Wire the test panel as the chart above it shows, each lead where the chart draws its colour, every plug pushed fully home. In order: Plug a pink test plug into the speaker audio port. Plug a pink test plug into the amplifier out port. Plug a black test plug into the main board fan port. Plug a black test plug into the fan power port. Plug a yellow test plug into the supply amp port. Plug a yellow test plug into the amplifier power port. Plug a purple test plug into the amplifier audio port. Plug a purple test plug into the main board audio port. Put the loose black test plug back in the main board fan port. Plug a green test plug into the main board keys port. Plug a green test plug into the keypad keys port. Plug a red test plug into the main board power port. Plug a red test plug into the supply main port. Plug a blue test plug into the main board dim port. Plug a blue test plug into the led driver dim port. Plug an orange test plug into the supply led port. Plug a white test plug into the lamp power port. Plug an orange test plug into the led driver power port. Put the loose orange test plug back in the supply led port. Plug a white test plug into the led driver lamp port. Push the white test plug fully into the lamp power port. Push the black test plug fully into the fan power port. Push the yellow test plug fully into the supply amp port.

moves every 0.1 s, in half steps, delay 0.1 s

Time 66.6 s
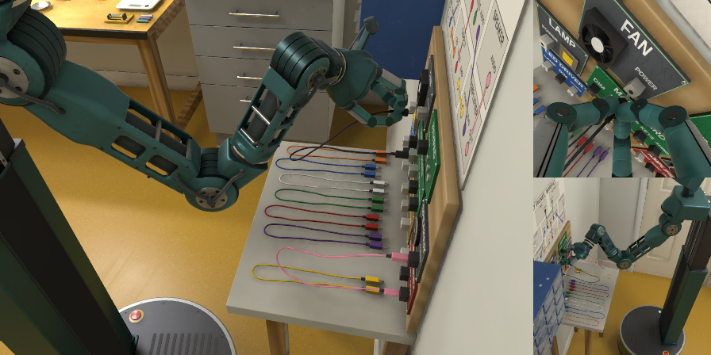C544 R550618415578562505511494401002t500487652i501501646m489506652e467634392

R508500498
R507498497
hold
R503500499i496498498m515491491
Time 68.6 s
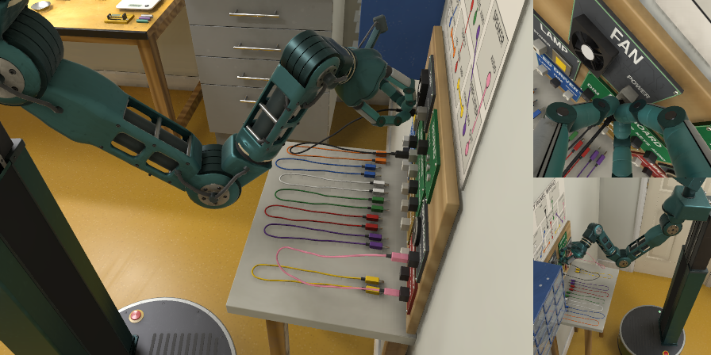C544 R553617414578562505511494401000t500488652i500500645m489506651e469632391

R525508494
R525508494
hold
hold
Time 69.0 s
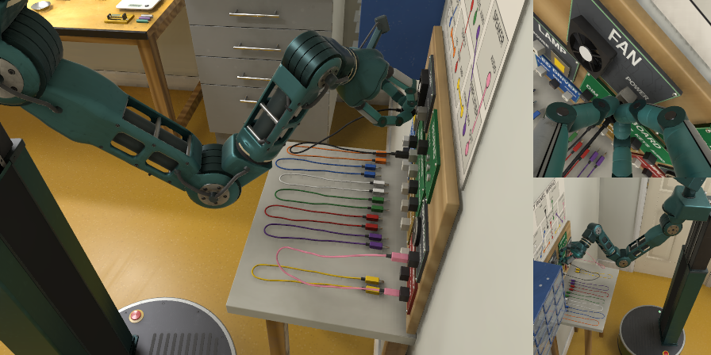C544 R553617414578562505511494401000t500488651i500500645m489506651e469632391

R507508500
R496508502t500511495i496498497m514492492
R496508502t500504499i498499499m505497498
Rt500499500i500500499m499500500
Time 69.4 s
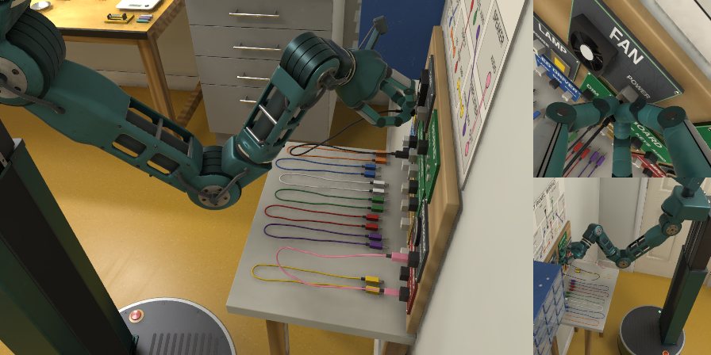C544 R553618414579561505510494401001t500487652i500500646m489507652e468633392

R499502502i501501500
Rt500499499i502501500m499501499
hold
hold
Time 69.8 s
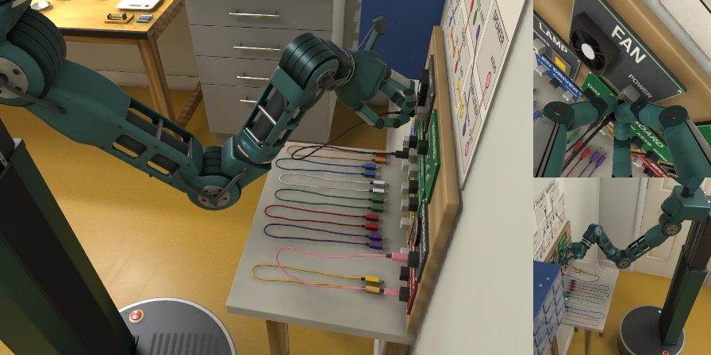C544 R553618414579562505510494401005t500485652i501501645m487508651e468633392

hold
R497500501499500497500t500499500
R493504500496504483500
R488506504494510472500
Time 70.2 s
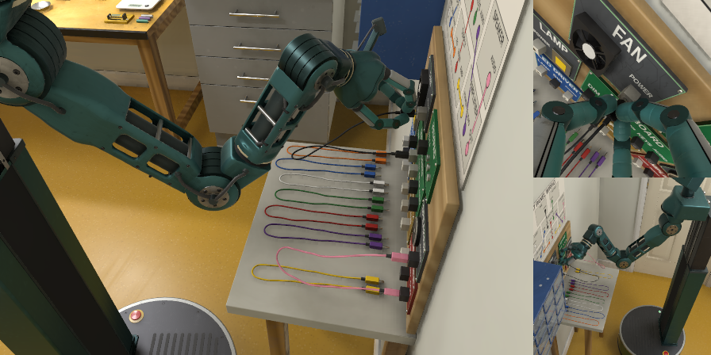C544 R552618414582558503509493401006t500484652i502501646m486508651e466635392

R485504505495508478500t500501500
R486500503t500501501i510506507m500500502
R492500502t500503501m502499502
Rt500504501
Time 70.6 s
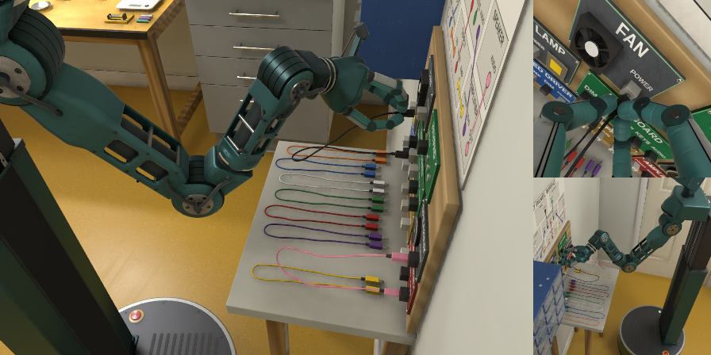C544 R550618415587550499505490401011t500486653i510506652m487508653e460640394

Rt500505500m505497500
Rt500502499i498499499m503498498
Rt500504497i494496497m507496496
Rt500508495i490494494m511494492
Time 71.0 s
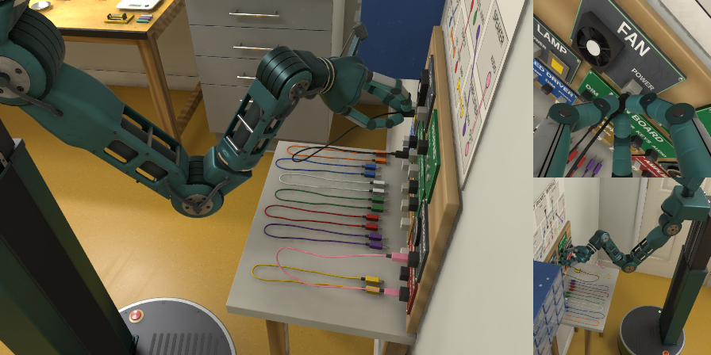C544 R550618415587550499505490401009t500487653i510506651m488507653e459640394

Rt500506497i494496497m508495495
Rt500503498i500500501m505497497
Rt500504498i501501501m506497497
R506500499t500507497i498499499m509495496
R509500496i496498497m509495495
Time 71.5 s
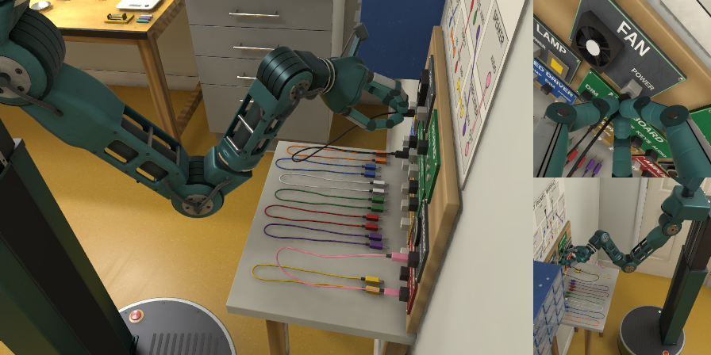C544 R550618415587550499505490401005t500487652i505503650m488507652e460639394

R512500496t500508496i496497497m511494494
R515500495t500510496i495497497m513492493
R519502496t500511494i494496496m515491491
R522502495t500513493i492496495m517490490
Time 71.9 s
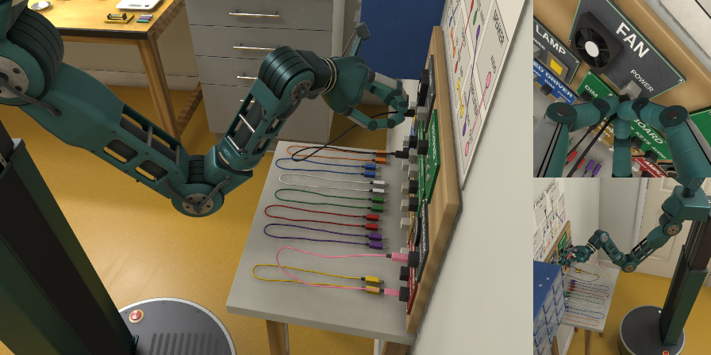C544 R550618415587550499505490401003t500488652i503502648m488507652e461639393

R522502495t500515492i491495493m519489488
R520504494t500516491i489494492m521488486
R520504494m521488487
Ri490494493
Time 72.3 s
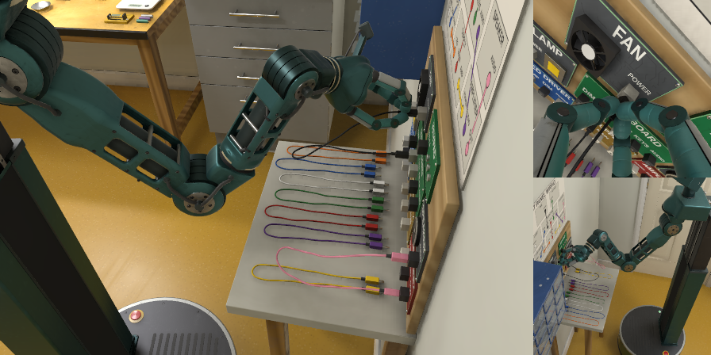C544 R552618415587550500505490401002t500488651i502501647m489507651e461638393

hold
hold
R514506497
R511506497t500512494i493496496m516490491
R506504499t500504498i498499498m506497497
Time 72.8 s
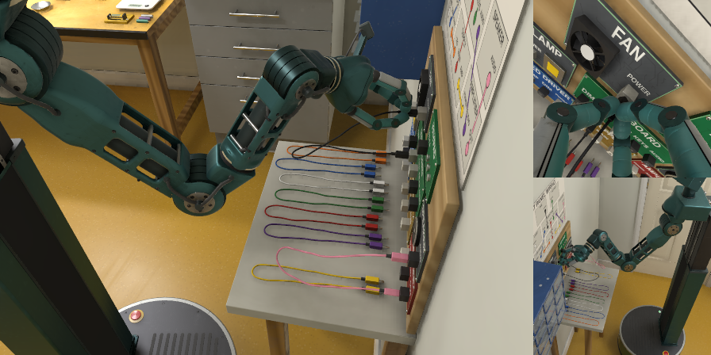C544 R552618414587550499505490401001t500488651i501501647m489507652e461638393

R498504499t500499500i501500500m499500500
R490498501t500499500
R477488500t500501500
R454478497497500501500t500501499i501501500
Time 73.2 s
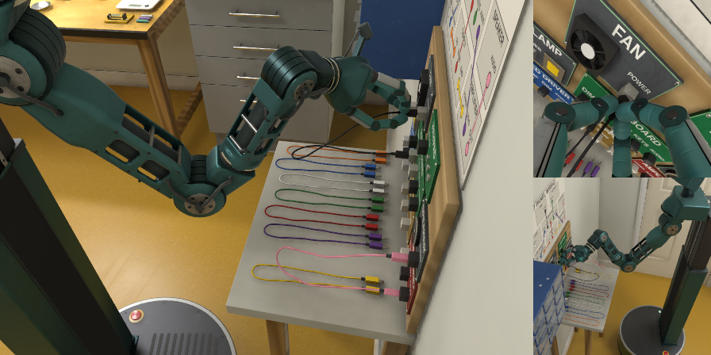C544 R550618414587550499505490401004t500486652i502501647m487507652e460639393

R435474495494500501500t500496500i507504502m497502500
R417484486492500502500t500495500i511506503m496502500
R407502475486500503500t500495501i511507505
R411528461483502504500i509505504
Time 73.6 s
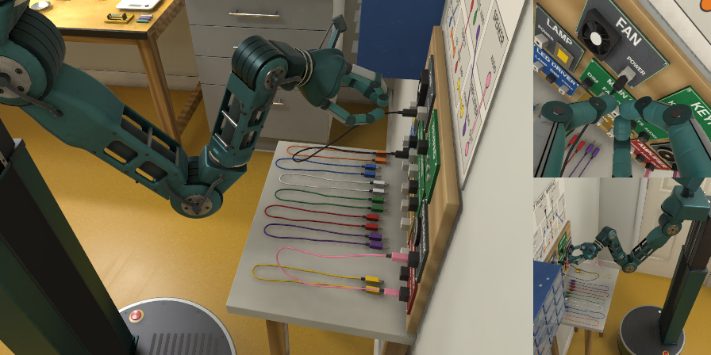C544 R535614412586550497505485401014t500483652i509505649m485509652e456642393

R424550448482502505500
R440570434484502507500t500499500i503502501
R453582428485500505500m499501501
R462590429485500505500
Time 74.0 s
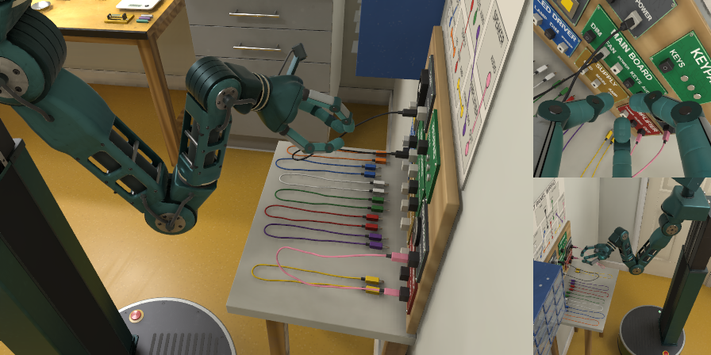C544 R520625400585552490505474404021t500481652i516509652m484509652e439650388

R464592433485502505500t500503500i498499500m501499500
R467598436486502503500t500505500i497498500m504497500
R469598440486500503500
R475598446486500503500t500505500i496498500m504498500
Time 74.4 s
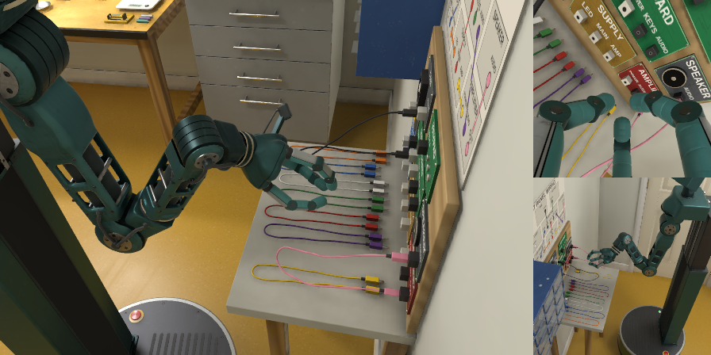C544 R513646386584553485506464407017t500484652i514508652m485509653e417655387

R485592453489502503500t500505500i496498500m505497500
R504578464
R522562476496500502500t500501500i499500500m501499500
R537550483497500501500t500505498i494496497m506496496
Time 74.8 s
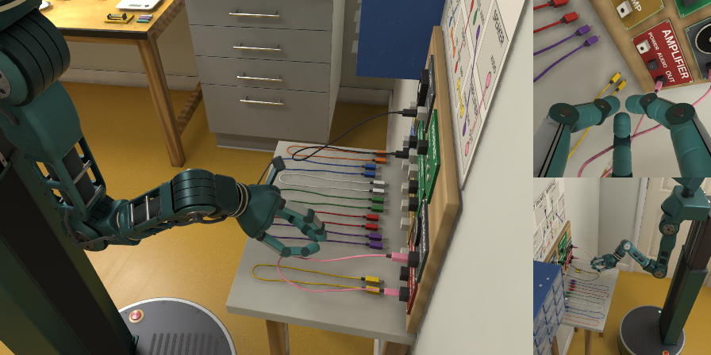C544 R512664377583553481506459409007t500489652i511506652m490506653e409655389

R546542487t500501500i499499500m501499500
R547536489t500503499i496498498m505497498
R541530491t500508496i490494494m511494494
R530524493t500499501i500500501m499500501
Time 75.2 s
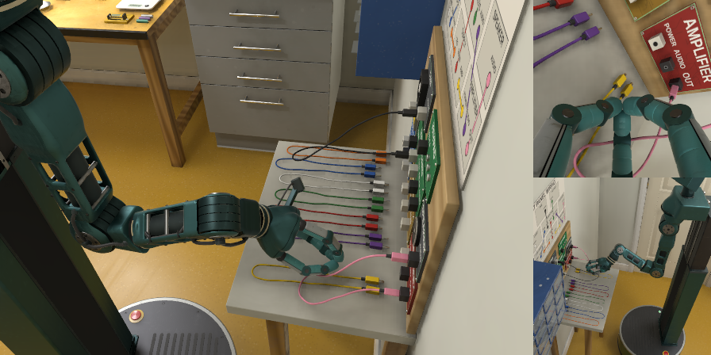C544 R522673374583553481506458410000t500492652i507504651m493504651e415655387

R522516495t500498501
R511508497
R503502499
hold
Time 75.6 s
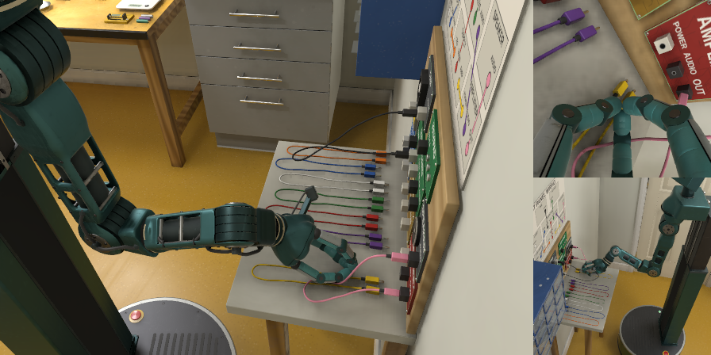C544 R525675373583553481506458410003t500490653i509505652m492505652e417655387

hold
R504502500t500497500i503502500m497502500
R510504499i502501500
R517508499500502500500t500492500i507504500m493504500
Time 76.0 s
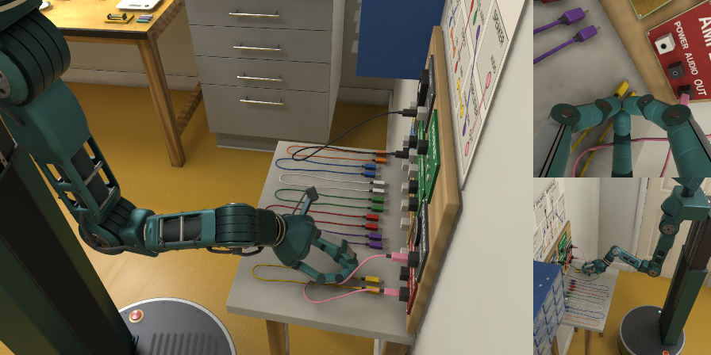C544 R526676373583553481506458410007t500488653i510506652m490506652e418654386

R520510498t500498500i502501500m498501500
R521514497500502500500t500495500i505503500m495503500
R522516495m496502500
R522514495m495503500
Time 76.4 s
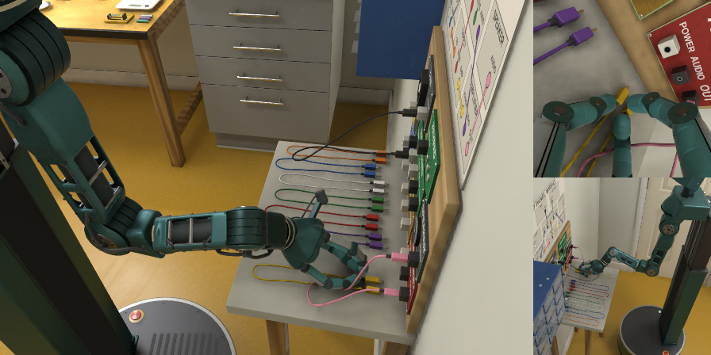C544 R530679372582553479505458410018t500482653i515508652m486508652e421654386

R522508495
R519504496
R514502497t500503500i498499500m500500501
R507506497t500505500i496498500m503498501
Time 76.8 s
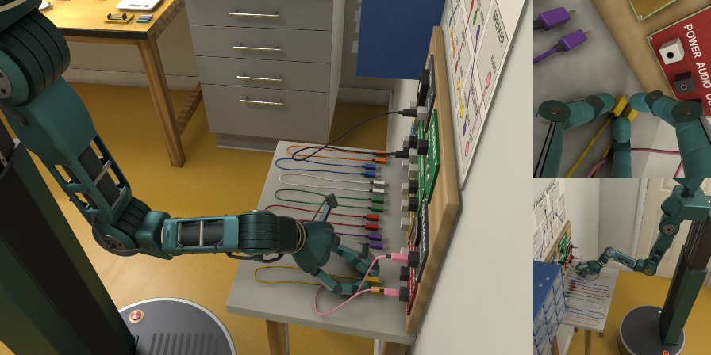C544 R534680371582553479505457410019t500483653i515509652m484509652e425654385

R504508498t500505500
R501508498t500505500i496498500m504498500
R501510498t500502500i496498500m504498500
Rt500504498i496498498m504498498
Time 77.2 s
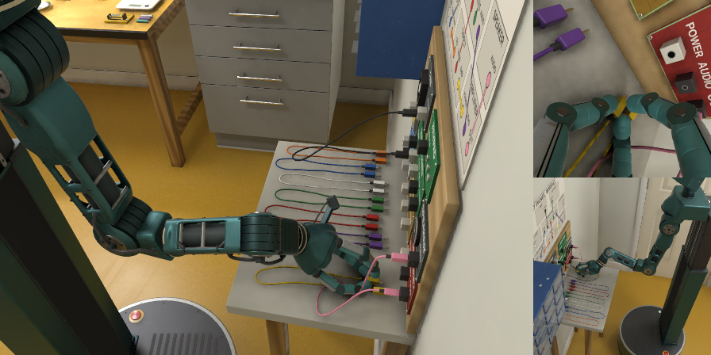C544 R534680371583552479504457410011t500486653i511507652m487507652e425653384

Rt500507496i493496496m508496496
hold
Rt500507497
R499502502
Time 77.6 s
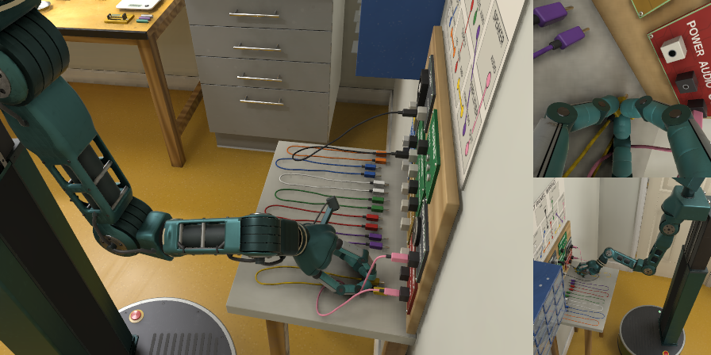C544 R534680371583552479504457410005t500487652i505503649m488507652e425654384

R496494502
R491480504502500501500
R485466505
R486468503t500505498i502501501m505497498
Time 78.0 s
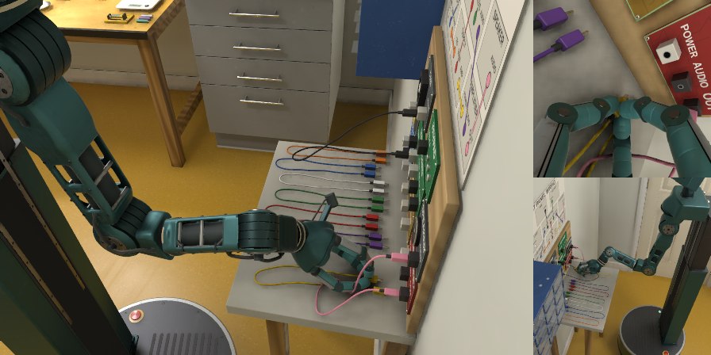C544 R532676372582553480505458409005t500487652i505503649m488507652e424654385

Ri503501502
R498496499t500504498
Rm505497498
hold
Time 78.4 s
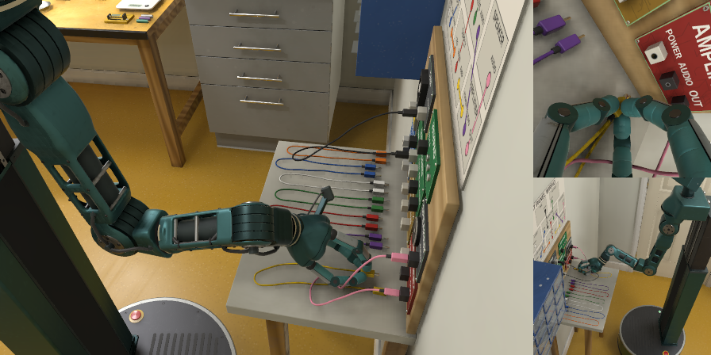C544 R532675371582553480505458409007t500487652i507504650m487507653e424654385

R497494501t500506498i498499499m507496497
R493484503t500507497i497498498m508495496
R489474510
R488464523503498499500
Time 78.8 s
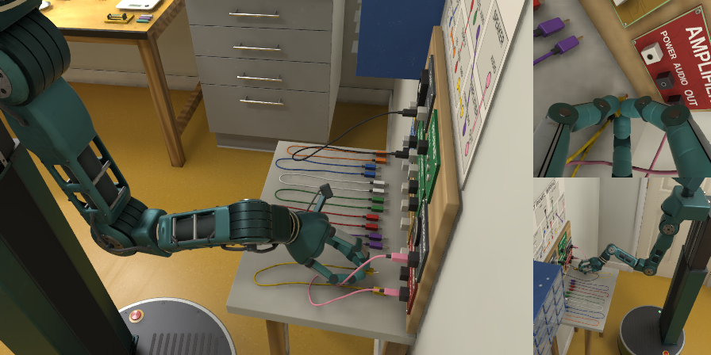C544 R530671373582553480505458409005t500488653i505503649m488507653e423654385

R496464545510498499500
R508474569515498498500
R522484582519496496500
R534490578518496495500
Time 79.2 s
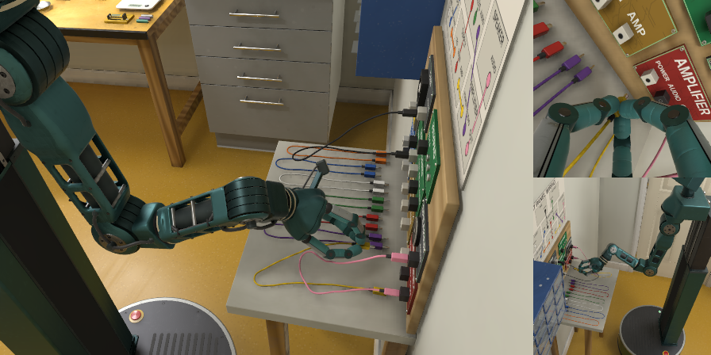C544 R532666386583553486506467406005t500488653i505503649m488507653e424654386

R540496556514496497500t500508497i498499499m510494495
R544500528m509495495
R539500506504498500500t500509496i497498498m511494494
R528498496t500507497i499500500m508495496
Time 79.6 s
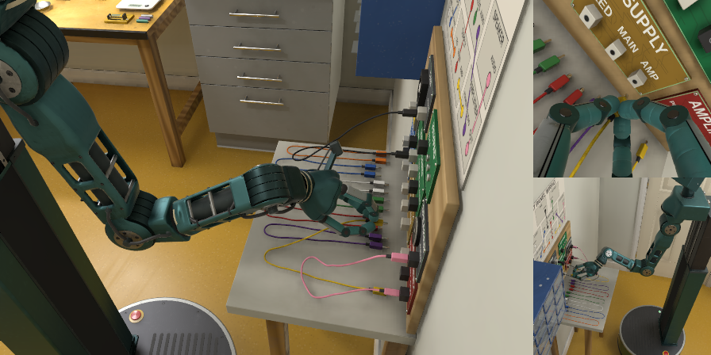C544 R540665393584553491507473404004t500488653i504502648m488507653e431652387

R517500496
hold
R500500500
hold
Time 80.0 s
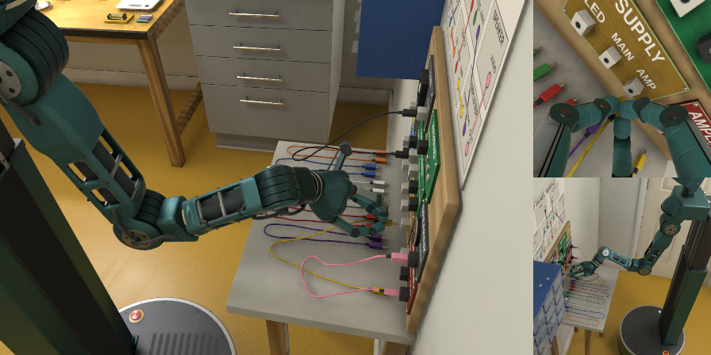C544 R543665393584553492507474404004t500488653i504502649m488507653e433652386

hold
hold
hold
hold
R506500499499500497500
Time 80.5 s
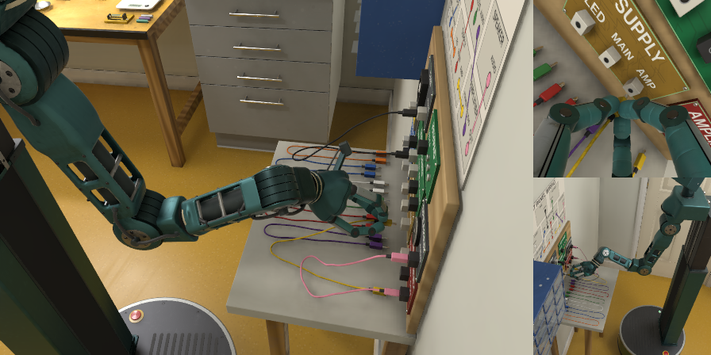C544 R543665393584553492507474404004t500488653i504502649m488507653e433652386

R509502496499498497500
R509502496
R509500496
R508498498
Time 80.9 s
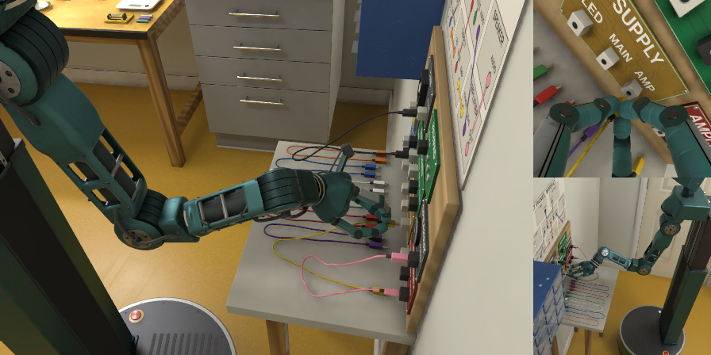C544 R545665392585552492508473404004t500488653i504502649m488507653e434651386

R507498500
R506500499t500508496m509495495
Rt500509495i497499498m511494494
Rt500510494i496498497m512493493
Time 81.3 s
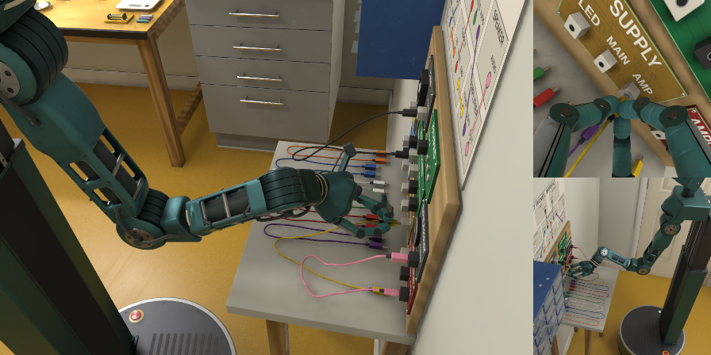C544 R545665392585552492508473404004t500488653i504502649m488507652e435651386

Rt500511494i495497496m514492492
Rt500514493i493496495m517491490
R506502499t500515492i492495494m518490489
R511502497i493496495
R514500497
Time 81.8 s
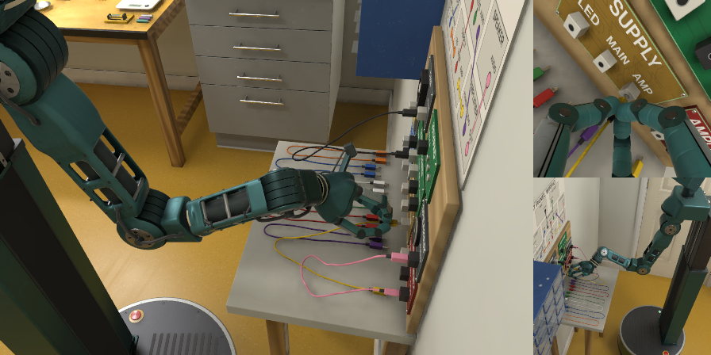C544 R546665392585552492508473404001t500488652i501501646m488507652e436651386

R517500496
R519502496
R520502494
R518502495
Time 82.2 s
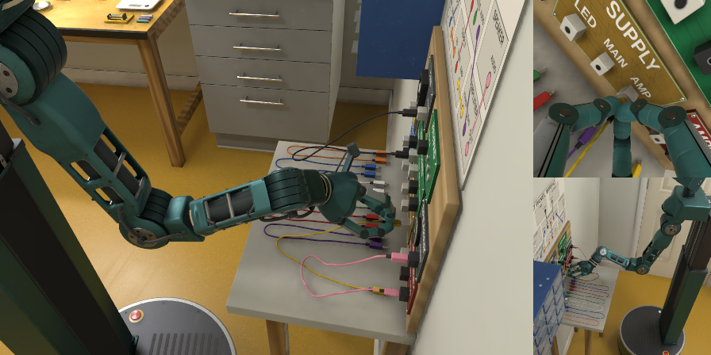C544 R547665392585553493508473404001t500488652i501500646m488507652e438650386

hold
hold
R509502496
R507502497t500511494i495497497m513493493
R504502498t500504498i498499499m505497498
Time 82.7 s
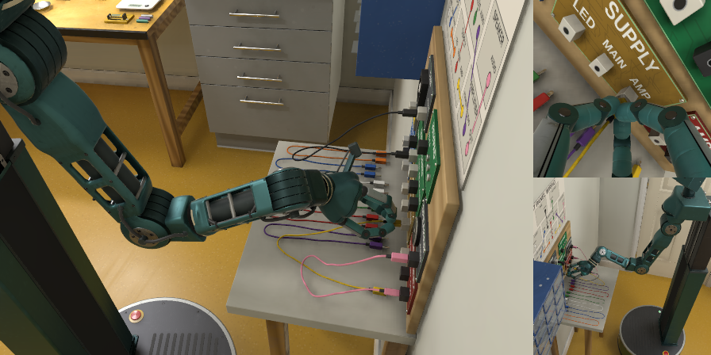C544 R547665392585553493508473404001t500488652i501500646m488507652e437651386

R497498498t500499500i501500500m499500500
R486492500t500499500i501501500
R470486502t500499499i502501500m499501499
R445480505498500499500t500499499i503502500m498501499
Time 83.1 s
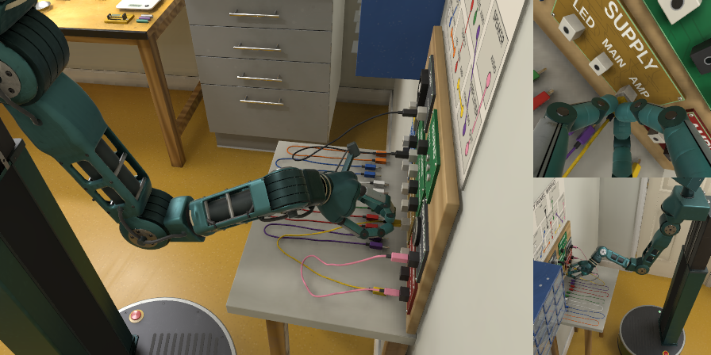C544 R544664392585552492508473404004t500486652i502501646m487507652e435651386

R421480505496500500500t500495500i507504502m496503500
R401488504494500501500i510506504m497502501
R389496496492502502500t500503500i507504506m501499501
R388502475489502503500t500505500
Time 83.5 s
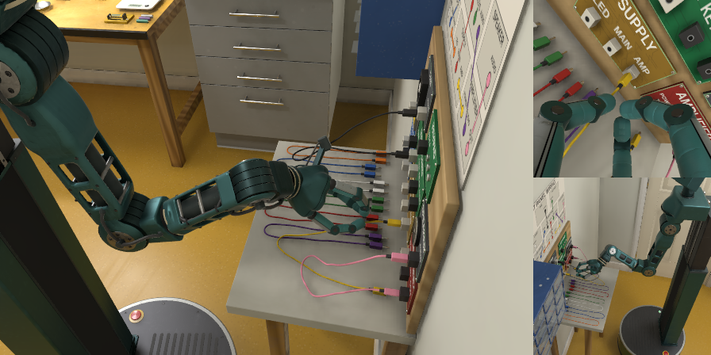C544 R527661393585552491508470405015t500482652i509505649m484509652e418654388

R400506449486502503500t500505500m504498500
R428510424486502503500t500505500i497498501m504497500
R459512408486502503500m504498500
R495520419489502503500t500501500i499499500m501499500
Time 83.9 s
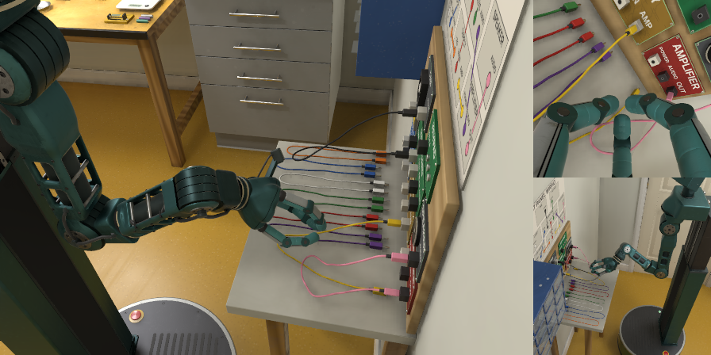C544 R509662380584553485507462408008t500489652i510506653m488507653e406655390

R523528437492502502500t500504498i494496496m506497497
R540534459t500501500i500500499m502499500
R547536478t500500501
R550538489t500499501
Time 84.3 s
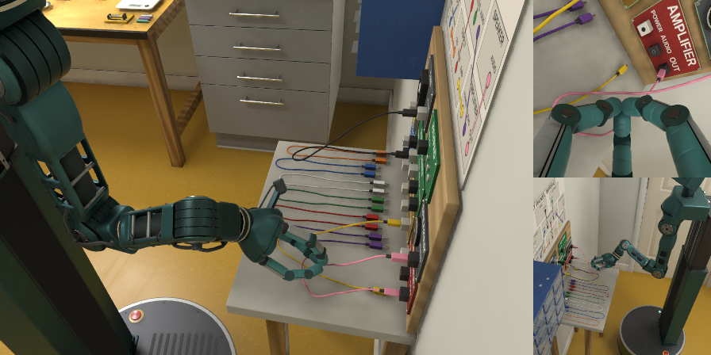C544 R514668368583553482507458410002t500491652i508504651m491505652e412655388

R546536491i500500501
R536526492
R522516495
R511508497
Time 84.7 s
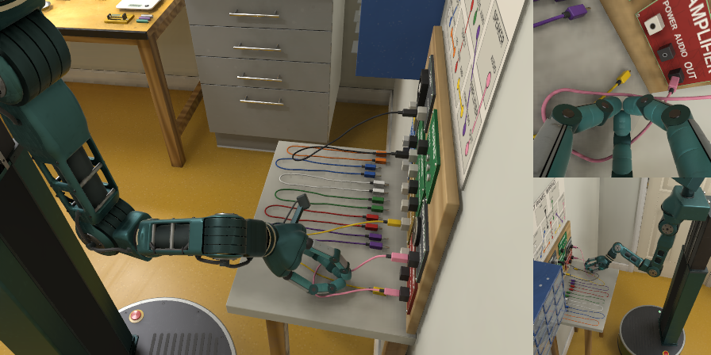C544 R522675367583553481507457410004t500490653i509505653m491505653e417654386

hold
hold
hold
R516496501500502500500
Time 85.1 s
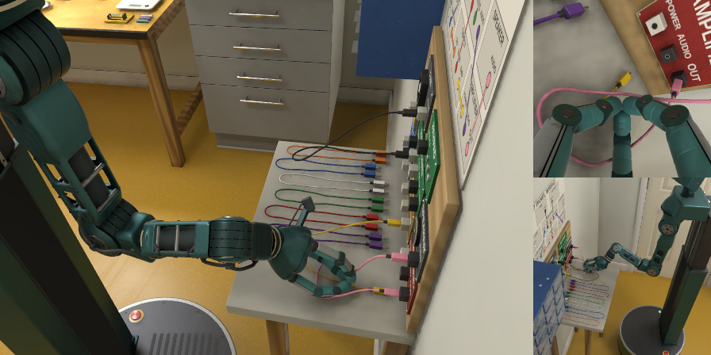C544 R523675366583553481507457410003t500490653i508505653m491505653e418654386

R533492500500506500500t500497500i502501500m498501500
R549492498500508500500
R555494495502506501500t500498500i502501500
R548502492t500494500i507504500m494503500
